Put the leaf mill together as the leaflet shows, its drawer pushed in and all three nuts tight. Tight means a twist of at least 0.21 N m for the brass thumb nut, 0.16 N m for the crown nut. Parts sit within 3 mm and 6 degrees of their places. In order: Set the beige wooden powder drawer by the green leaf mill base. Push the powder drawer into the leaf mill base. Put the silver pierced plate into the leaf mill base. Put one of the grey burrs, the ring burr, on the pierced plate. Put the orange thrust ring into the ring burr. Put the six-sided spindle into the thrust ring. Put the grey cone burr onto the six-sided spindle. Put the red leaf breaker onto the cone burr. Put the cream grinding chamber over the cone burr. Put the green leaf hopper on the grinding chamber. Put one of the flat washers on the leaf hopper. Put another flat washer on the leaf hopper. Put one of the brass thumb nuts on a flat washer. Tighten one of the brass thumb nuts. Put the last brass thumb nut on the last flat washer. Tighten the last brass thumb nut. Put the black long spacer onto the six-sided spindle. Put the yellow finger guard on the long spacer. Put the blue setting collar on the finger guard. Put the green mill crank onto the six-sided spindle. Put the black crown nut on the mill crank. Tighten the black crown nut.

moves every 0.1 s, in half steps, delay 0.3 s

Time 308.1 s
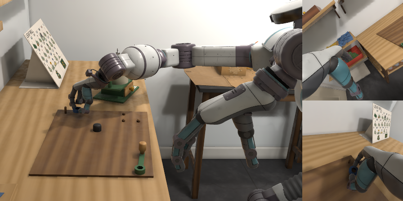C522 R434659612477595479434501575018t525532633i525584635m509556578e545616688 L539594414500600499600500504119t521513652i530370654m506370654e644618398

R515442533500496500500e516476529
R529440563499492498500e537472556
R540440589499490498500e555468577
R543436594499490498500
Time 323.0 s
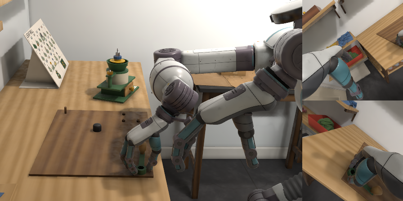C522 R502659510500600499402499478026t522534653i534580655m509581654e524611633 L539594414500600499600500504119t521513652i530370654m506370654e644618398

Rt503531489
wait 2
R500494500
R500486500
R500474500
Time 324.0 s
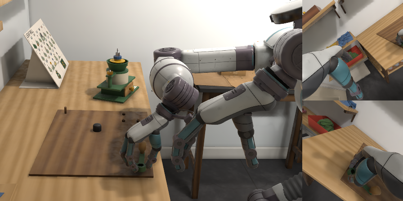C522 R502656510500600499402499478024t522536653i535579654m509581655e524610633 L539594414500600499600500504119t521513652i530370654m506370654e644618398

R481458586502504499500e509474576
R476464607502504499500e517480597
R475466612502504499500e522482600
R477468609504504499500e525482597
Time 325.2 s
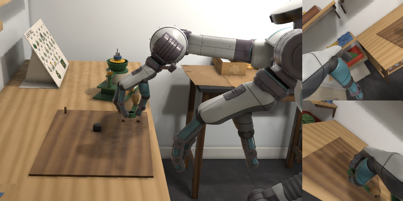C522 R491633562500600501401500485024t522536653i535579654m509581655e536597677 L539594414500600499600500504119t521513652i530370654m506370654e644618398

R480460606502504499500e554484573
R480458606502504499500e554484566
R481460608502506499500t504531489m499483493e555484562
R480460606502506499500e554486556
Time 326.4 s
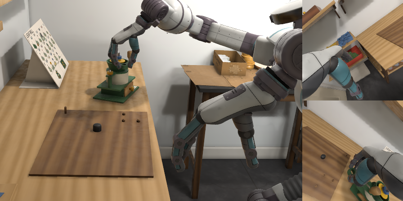C522 R479609627501600504400501494023t522536653i535579654m509580655e568589716 L539594414500600499600500504119t521513652i530370654m506370654e644618398

R480478613502506501500
R480484613
R480486613502504499500
R480488613504506499500e534494518
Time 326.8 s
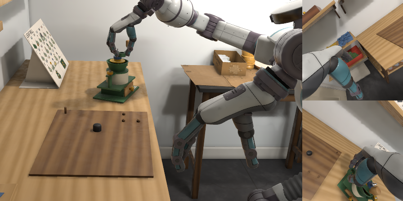C522 R475603649501600504400501498023t522536653i535579654m509580655e578588723 L539594414500600499600500504119t521513652i530370654m506370654e644618398

R479490609
R483496593502504501500
R488506573
R492512541502502499500
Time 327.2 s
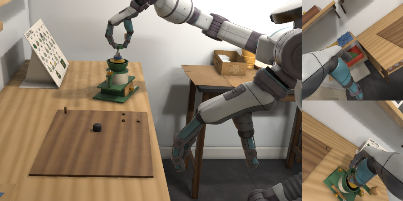C522 R471601672502600505400502501023t522536653i535579654m509580655e586588727 L539594414500600499600500504119t521513652i530370654m506370654e644618398

R496514516
R499508498
hold
hold
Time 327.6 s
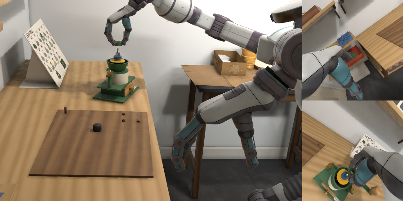C522 R468602685502600505400502503023t522536653i535579654m509580655e590589729 L539594414500600499600500504119t521513652i530370654m506370654e644618399

hold
R500500500
R500504500
R500510500501498502500
R500516500501496502500
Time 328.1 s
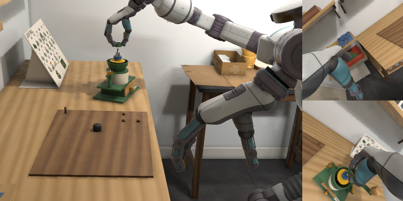C522 R468603685502600506400502503023t522536653i535579654m509580655e590589729 L539594414500600499600500504119t521513652i530370654m506370654e644618399

R500520500501496502500
R498520501501496502500
R498518501
R500516500501498502500
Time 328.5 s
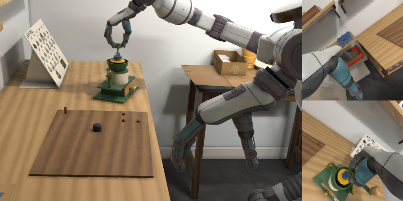C522 R468605685501600506400501501023t522536653i535579654m509580655e591590730 L539594414500600499600500504119t521513652i530370654m506370654e644618399

R500514500501498502500
R501510502
hold
hold
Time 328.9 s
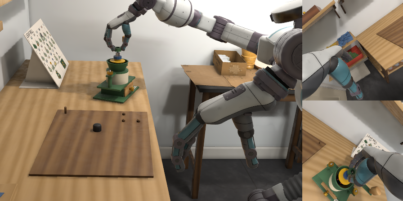C522 R468609685500600506400500499023t522536653i535579654m509580655e592591730 L539594414500600499600500504119t521513652i530370654m506370654e644618399

hold
R499500498
R499504498
R502506499
R502506499
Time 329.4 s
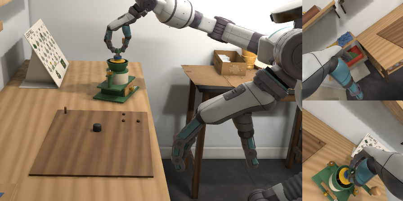C522 R468610685499600506400499499023t522536653i535579654m509580655e593592731 L539594414500600499600500504119t521513652i530370654m506370654e644618399

R500504500
hold
R500500500t504531489m499483492
hold
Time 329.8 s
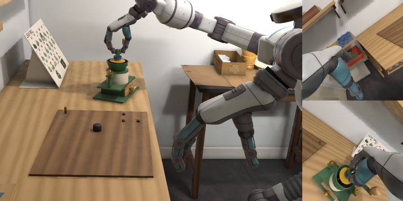C522 R468611685499600506400499499023t522536653i535579654m509580655e593592731 L539594414500600499600500504119t521513652i530370654m506370654e644618399

hold
R500506500502502499500
R502514499502504499500
R501516498
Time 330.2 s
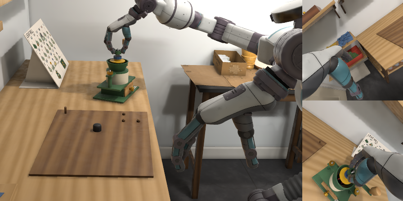C522 R468611685499600506400499499023t523536653i535579654m509580654e593592731 L539594414500600499600500504119t521513652i530370654m506370654e644618399

R500512500
R500506500
hold
hold
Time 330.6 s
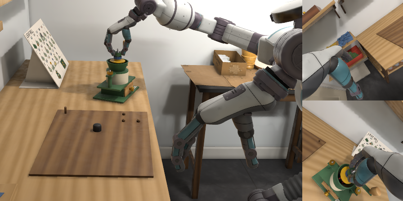C522 R468614685499600506400499501023t523536653i535579654m509580654e593592731 L539594414500600499600500504119t521513652i530370654m506370654e644618399

R500500500500500500500t502519494i498490497m499490495
Rt500503499i500498499m500498499
Rt500499500i500501500m500501500
hold
Rt501500500i500501500m500501500
Ri500501500m500501500
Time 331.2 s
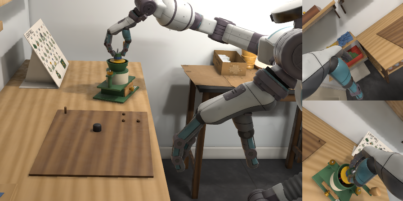C522 R468614685499600506400499501025t523535653i535579654m509580654e594593731 L539594414500600499600500504119t521513652i530370654m506370654e644618399

Rt500497500i500504500m500504500
Rt499496500i499506500m500505500
Rt499496500
Rt499498500i499502500m500501500
Rt499500500
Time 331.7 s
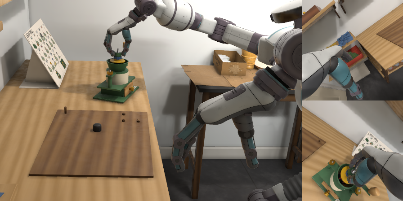C522 R468614685499600506400499501030t523533653i535582654m509583655e594593731 L539594414500600499600500504119t521513652i530370654m506370654e644618399

hold
hold
R500474500
R499450496t500498500i500502500m500502500e488482495
R499444471t500497500i500503500m500503500e477480490
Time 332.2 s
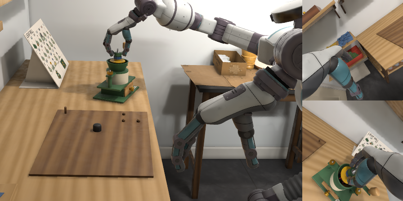C522 R468614685499600506400499501036t521530653i534586654m509586654e594593731 L539594414500600499600500504119t521513652i530370654m506370654e644618399

R496462445498498501500e469486485
R493496419498496501500e464498482
R491524403498496501500e462504481
R493544394498496499500e459508478
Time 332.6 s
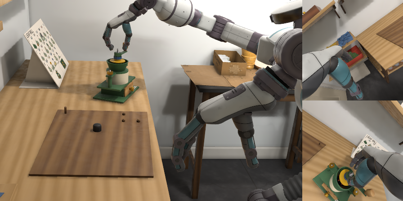C522 R468606681499600506400499500040t521528653i534588654m509589655e591590730 L539594414500600499600500504119t521513652i530370654m506370654e644618398

R491542393
R491540395498496501500
R491546393498496501500
R489542393498496501500e448510466
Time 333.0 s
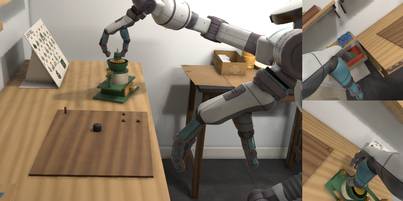C522 R467610662499600505400499498042t521527653i534589654m509589655e584591726 L539594414500600499600500504119t521513652i530370654m506370654e644618398

R489540393498496501500e444508461
R491540395498494499500e446510460
R491538395e445514456
R489540395498496501500e444516453
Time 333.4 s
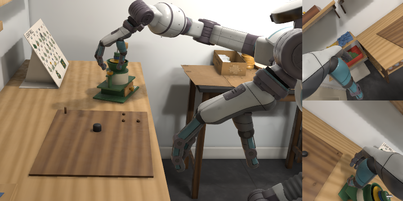C522 R465619640499600504400499495042t521527653i534589654m509589655e573593720 L539594414500600499600500504119t521513652i530370654m506370654e644618398

R489540393498496501500e443516447
R489542393498496501500e444518444
R491540393498496501500e446518442
R491542395498496501500e447520439
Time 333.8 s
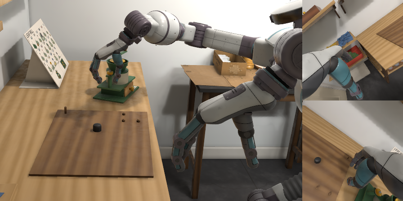C522 R463627619499600502400499492042t521527653i534589654m509589655e562596711 L539594414500600499600500504119t521513652i530370654m506370654e644618398

R489542395498496501500e448520437
R490548397498496501500e452524436
R492552405496496501500e457524437
R494554431
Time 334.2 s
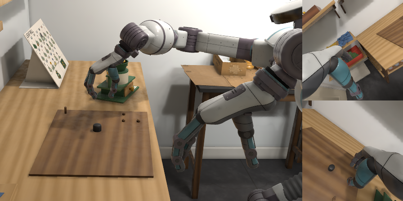C522 R461635597500600501401500490042t521527653i534589654m509589655e550599698 L539594414500600499600500504119t521513652i530370654m506370654e644618398

R496548462498498501500
R498530486
hold
hold
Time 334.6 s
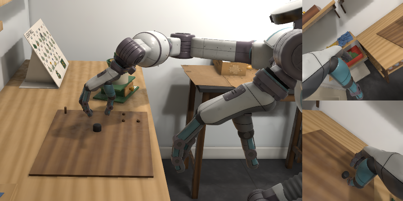C522 R459647580500600500401500487042t521527653i534589654m509589655e541605685 L539594414500600499600500504119t521513652i530370654m506370654e644618398

hold
hold
R501524502
R501548502
R501558502
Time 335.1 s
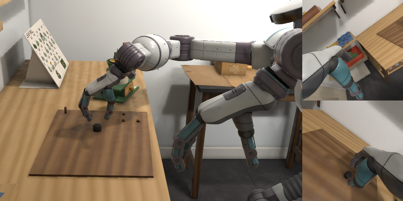C522 R459648579500600499401499487042t521527653i534589654m509589655e541606685 L539594414500600499600500504119t521513652i530370654m506370654e644618398

R498546501e502516499
R500526500
R500510500
hold
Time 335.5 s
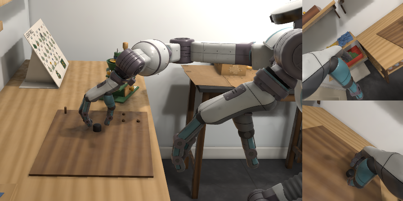C522 R459656580500600499401500487042t521527653i534589654m509589655e542610685 L539594414500600499600500504119t521513652i530370654m506370654e644618398

Rt500502500i500499500m500498500
Rt500506500i500496500m500495500
Rt500509500i500492500m500491500
Rt500511500i500490500m500489500
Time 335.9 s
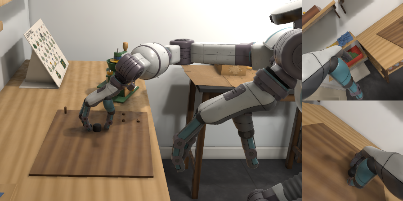C522 R459659580499600499401499487042t521527653i534589654m509589655e542611686 L539594414500600499600500504119t521513652i530370654m506370654e644618398

Rt500511500i500489500m500489500
Rt500498500i500489500m499500500
Rt500504498i499500499m499498498
Rt501511496i499500498m499496497
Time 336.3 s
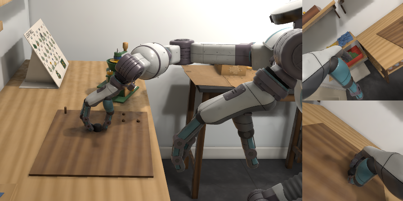C522 R459659580499600499401499487027t522535653i534582654m509581655e542611686 L539594414500600499600500504119t521513652i530370654m506370654e644618398

Ri499503499
Rt501510498i500498500m500494499
Rm500494498
Ri499496499m500493498
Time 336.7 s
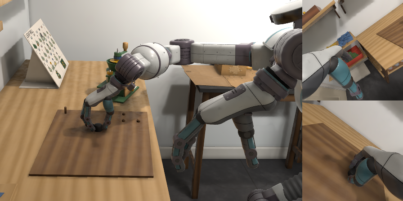C522 R459659580500600499401499487024t522535653i534579654m509580654e542611686 L539594414500600499600500504119t521513652i530370654m506370654e644618398

Ri499497499
hold
R500498500
R500492500
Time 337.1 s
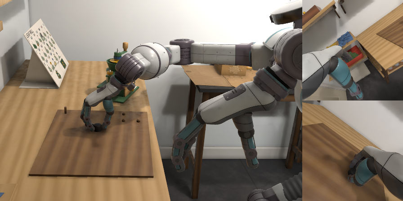C522 R459659580499600499401499487023t522536653i534579655m509580655e542611686 L539594414500600499600500504119t521513652i530370654m506370654e644618398

R500480500
R500468500
R502456506
R502448514502496499500
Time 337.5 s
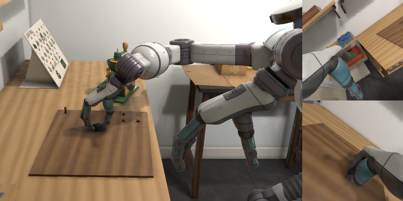C522 R459658580500600499401499487023t522536653i533579654m509580655e542611686 L539594414500600499600500504119t521513652i530370654m506370654e644618398

R502444539502490499500e516468529
R504444571500484500500e538468558
R507446597500480500500t499510498e556470579
R508446610499478498500i500497499
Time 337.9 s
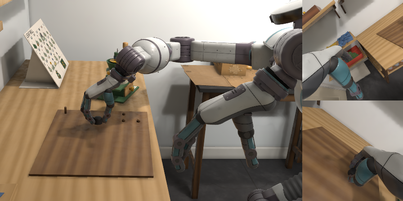C522 R459651581499600499401499486023t522536653i533579654m509580655e542607686 L539594414500600499600500504119t521513652i530370654m506370654e644618398

R507446608499478498500t499512497i500496499m500492497
R507444606499478498500t500513497
R508442603500478500500e559478559
R508440603498478499500e560476557
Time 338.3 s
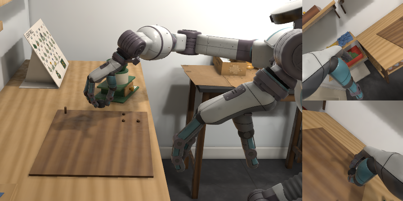C522 R461640598499600500404499474023t522536653i533579654m509580655e551602700 L539594414500600499600500504119t521513652i530370654m506370654e644618398

R510438603498478499500e556478549
R510440603499478498500e550482541
R510438601500478500500e544482534
R510438601499478498500e538484527
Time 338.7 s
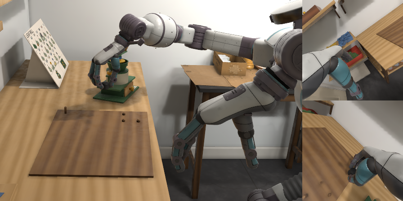C522 R462628619499600500409499459023t521536653i534579654m509580655e564597712 L539594414500600499600500504119t521513652i530370654m506370654e644618398

R510440601499478498500e535486524
R508442603499478498500e532488521
R511450607502478499500e530488519
R510452609502476499500e522486515
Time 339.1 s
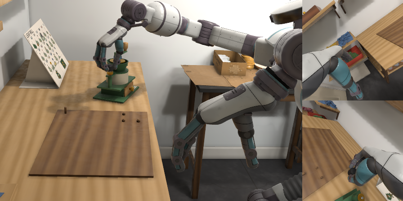C522 R464616639499600500416499445023t521536653i534579654m509580655e573594720 L539594414500600499600500504119t521513652i530370654m506370654e644618398

R510462611499476498500
R511468613499476498500
R509480605500478500500
R509494591502480499500
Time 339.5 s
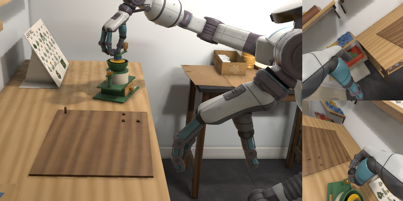C522 R466605661499600500426499432023t521536653i534579654m509580655e580592724 L539594414500600499600500504119t521513652i530370654m506370654e644618399

R505506561501486498500
R501514529
R498514507
hold
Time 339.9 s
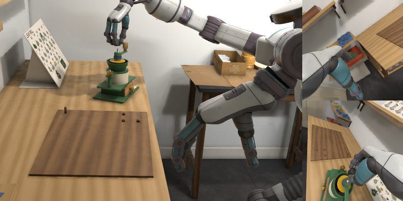C522 R468600682499600499438498422023t521536653i534579654m509580655e582591725 L539594414500600499600500504119t521513652i530370654m506370654e644618398

hold
hold
R503504497503500503500
R505510495502500508500e520500511
